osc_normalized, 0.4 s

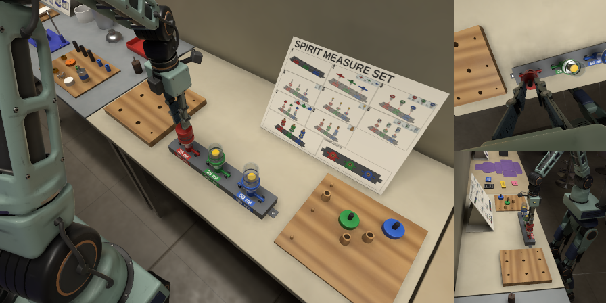R 455 153 1013, 1 0 -100, -13 -99 0, 23. Base. Camera 72 -305 1587, 48 39 -78, 56 -83 -6

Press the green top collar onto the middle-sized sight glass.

[0.060, -0.224, 0.158, 0.002, 0.004, 0.000, 0.56, 0.000, 0.000, 0.000]
